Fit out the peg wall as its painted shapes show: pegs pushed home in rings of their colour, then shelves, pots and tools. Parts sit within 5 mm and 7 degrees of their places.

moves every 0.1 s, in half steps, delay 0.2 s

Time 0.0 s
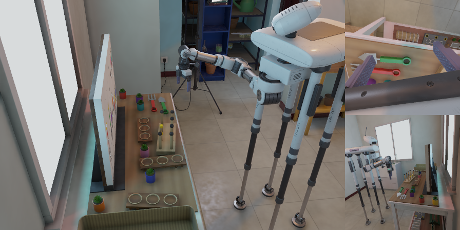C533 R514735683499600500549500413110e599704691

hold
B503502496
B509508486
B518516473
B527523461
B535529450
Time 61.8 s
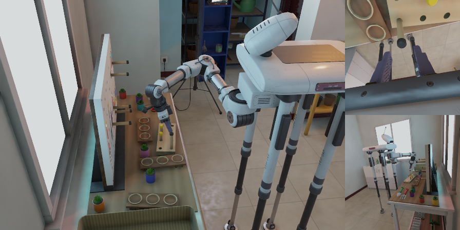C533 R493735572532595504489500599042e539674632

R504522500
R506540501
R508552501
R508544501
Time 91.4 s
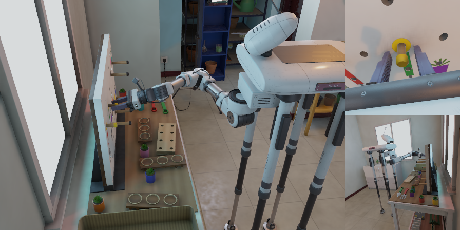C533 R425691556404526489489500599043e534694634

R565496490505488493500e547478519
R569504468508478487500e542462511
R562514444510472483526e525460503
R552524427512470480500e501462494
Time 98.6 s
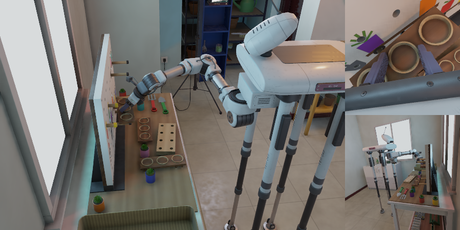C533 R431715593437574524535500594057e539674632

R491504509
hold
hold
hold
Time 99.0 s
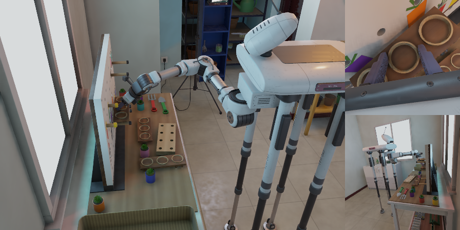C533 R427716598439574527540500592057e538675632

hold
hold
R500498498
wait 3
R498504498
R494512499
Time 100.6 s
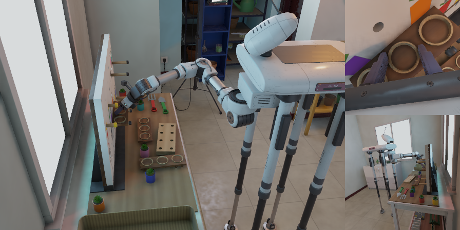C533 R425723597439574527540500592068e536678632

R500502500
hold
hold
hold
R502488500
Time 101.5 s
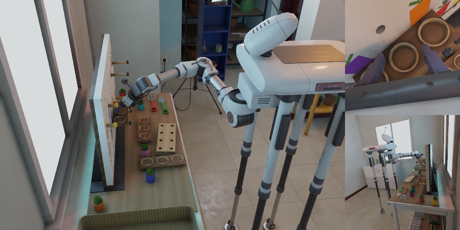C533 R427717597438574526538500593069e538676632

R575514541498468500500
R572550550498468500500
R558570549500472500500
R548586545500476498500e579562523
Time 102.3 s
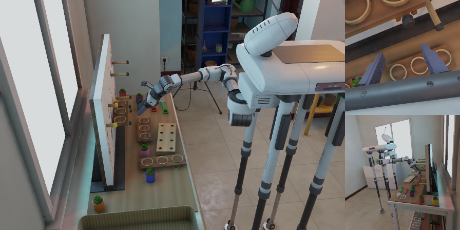C533 R451738614433574501501500600069e575696645

R519580528500488500500
R512556517500490500500
R505534509500494498500
R502518502
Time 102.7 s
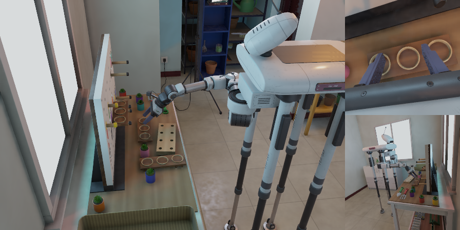C533 R456755620433574494491500600069e582706645

R500506500
R500500500500500500500
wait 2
R496508500
R492520501
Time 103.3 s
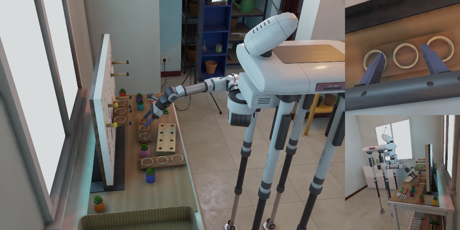C533 R456757620434574493490500600069e582707645

R488534499
R488540499
R492534499
R498524500500500500460
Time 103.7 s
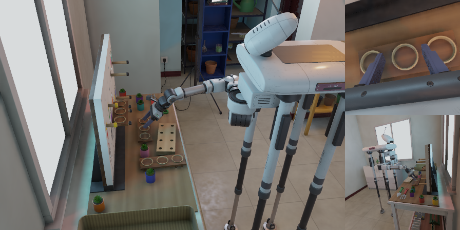C533 R454762620434574493490500600069e580711645

R500514500500500500460
R500506500500500500460
hold
hold
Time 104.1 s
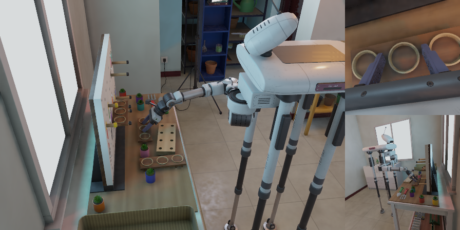C533 R453767620434574493490500600069e579713644

R500500500
hold
hold
R500500500500500500460
R500500500500500500490
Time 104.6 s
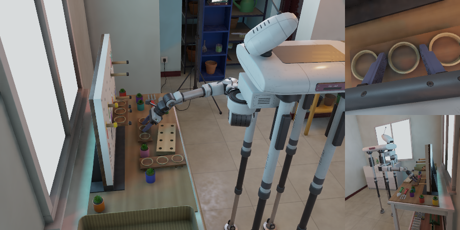C533 R453767620434574493490500600058e579713644

R500500500500500500490
R500500500500500500490
hold
R500498500
R500488500
R500474502
R502452518
R503434538
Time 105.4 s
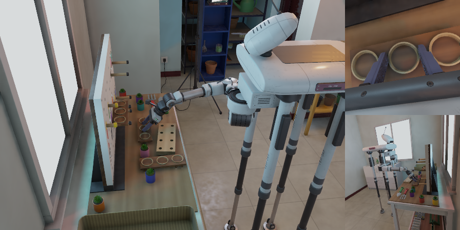C533 R453766620434575493490500600057e579712644

R499422557
R492420567
R483424577
R471430580500498502500
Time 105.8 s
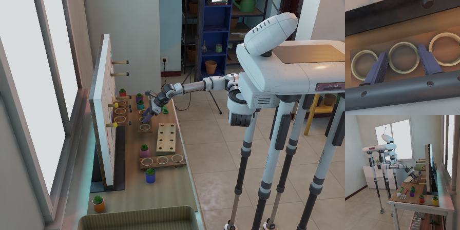C533 R453751629434575493490500599057e581703645

R457442580
R443452575
R423468564
R409484551
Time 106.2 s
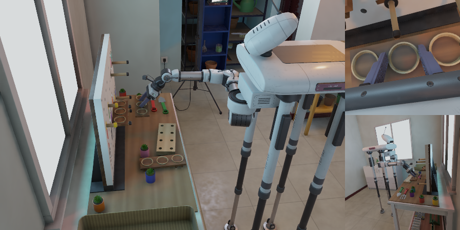C533 R446737647433574492489500599057e572700645

R409500533
R417508516
R440510505
R466510498502500500500
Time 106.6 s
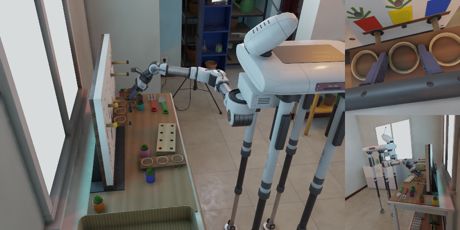C533 R427735656433574492489500599057e552700642

R486506498
hold
hold
hold
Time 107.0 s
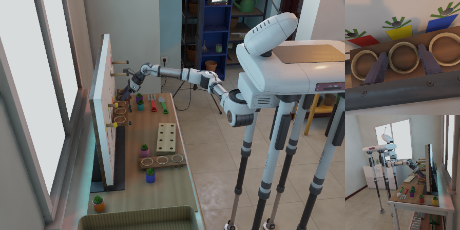C533 R420736656434574493489500599057e547701640

R496506500
R490512501500500502500
R490520501
R492524499
R496520498
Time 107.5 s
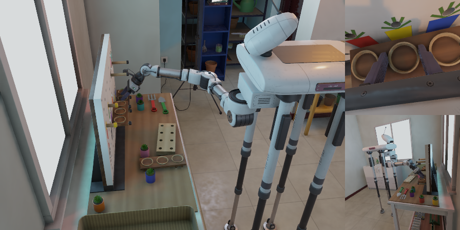C533 R419738657433574493489499599057e546702640

R498514498498500500512
R500508500
R500504500
hold
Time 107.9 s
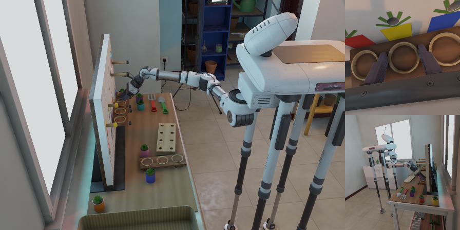C533 R418742656433574492489500599057e545704640

hold
hold
hold
hold
R500490500
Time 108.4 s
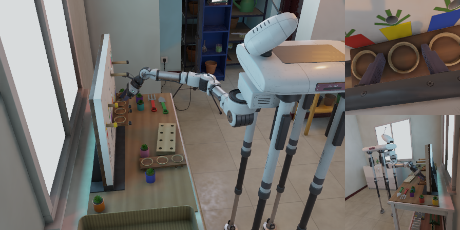C533 R418743656433574492489500599069e545705640

R506476499
R523466491
R544464479
R565478456500492500500
R579496436500484500500
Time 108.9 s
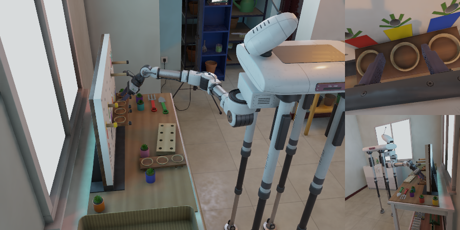C533 R421737655433574492489500599069e551701641

R582506426500478500500
R581508420500474500500
R579512416500472498500
R576512414500470498500
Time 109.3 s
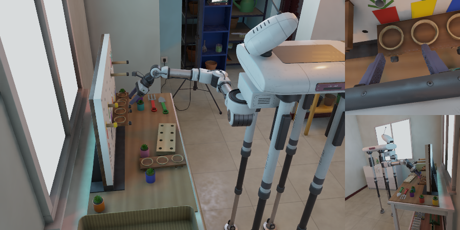C533 R438736641434573485477499597069e568702645

R572514411498468500500
R569516407498468500500
R565518406500468498500
R561518402500466498500
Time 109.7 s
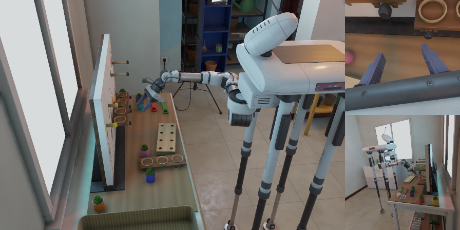C533 R454739622439573471457499590069e581707645

R557520401498464498500
R552522399498464500500
R548524396500466500500
R544526396500466498500
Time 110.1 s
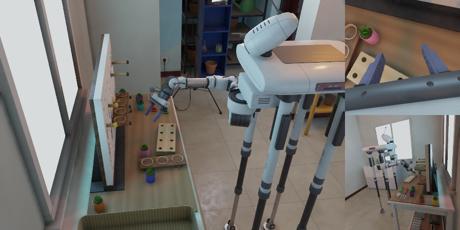C533 R467743601448574457436500577069e585711644

R540526396500464498500
R536528395500464500500
R532528395500466500500
R528528396500468500500
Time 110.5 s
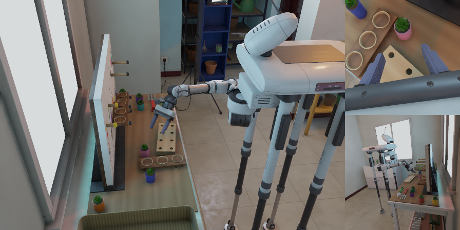C533 R476749578461574445418500557069e581715644

R523528405500474498500
R516526419500482498500
R511518444498490500500
R506512467
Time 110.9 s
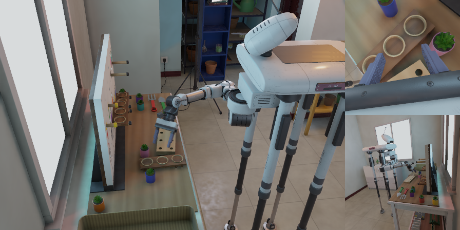C533 R482755557474575439408500538069e570718643

R502506486500500500500
hold
hold
hold
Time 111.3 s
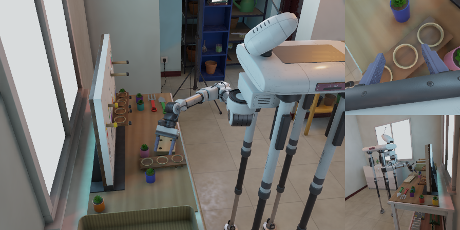C533 R483757550476574437407500536069e567719643

hold
hold
R498500502
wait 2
R500502500
hold
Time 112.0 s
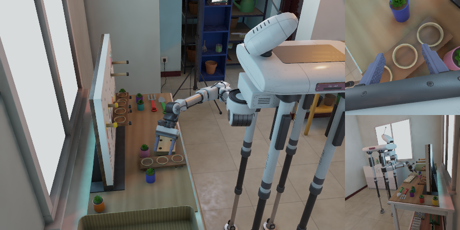C533 R483757550476574437407500536069e567719643

hold
R500508496
R497518492
R495532491
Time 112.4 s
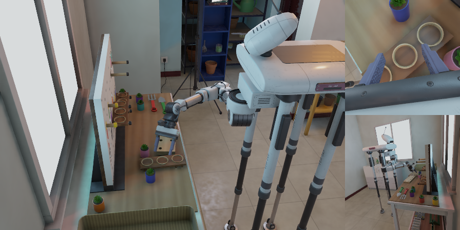C533 R483758550476574438407500536069e567719643

R497542490
R499536492
R500524496500500500460
R500512500500500500460
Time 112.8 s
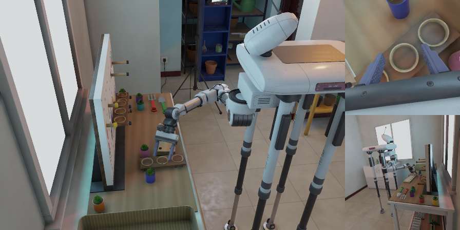C533 R482766548476574437407500536069e566722642

R500506500500500500460
hold
R500500500500500500460
R500500500500500500490
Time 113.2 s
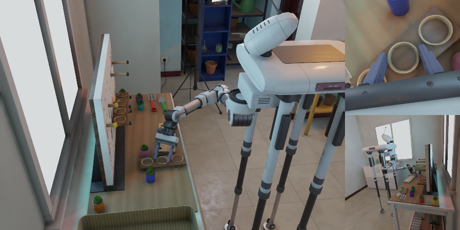C533 R482767548476574437407500536058e566723642

R500500500500500500490
R500500500500500500490
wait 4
R500488500
R498474500
R496450498
R493426495500502500500
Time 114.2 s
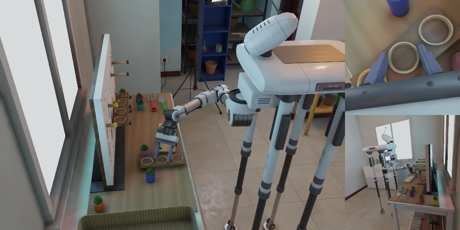C533 R482765548476574437407500536057e565722642

R487408495500510500500
R482398502500518500500
R477394509500522502500
R475394513500526502500
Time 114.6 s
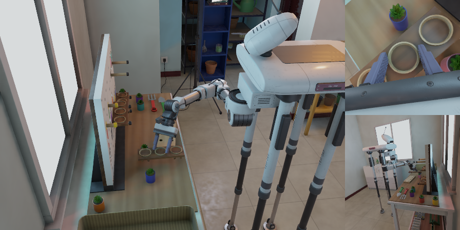C533 R479746548472575440410500543057e562711644

R472396521498528500500
R472398532498528500500
R469402540500528500500
R467406546500530502500
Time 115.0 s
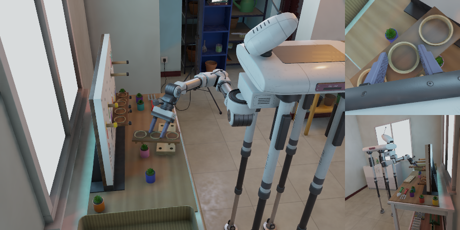C533 R473723553460574446420500560057e562696644

R464412555500532502500
R463414563500532500500
R464420569500532500500
R463426575500532502500
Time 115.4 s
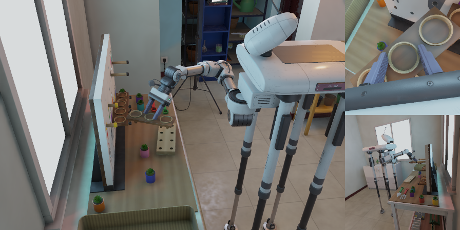C533 R466704564449575457436500577057e565683642

R461432581500532502500
R460438585500532500500
R460444589500532500500
R459448592500532500500
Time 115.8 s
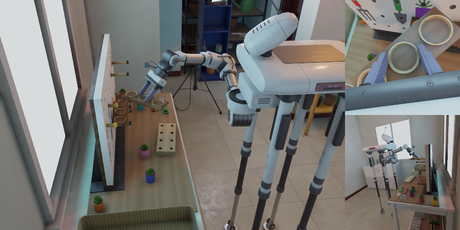C533 R458689582440574471456500590057e568674640

R459454596500534502500
R459460598500534502500e485488494
R458468600500532500500e473502497
R456474600500532500500e471494493
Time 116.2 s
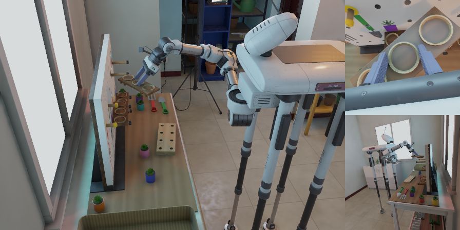C533 R449678602434574486480500598057e566668638

R454478600502534502500e467496494
R454482600502534502500e459504495
R454490602500534500500e457500491
R452496602500534500500
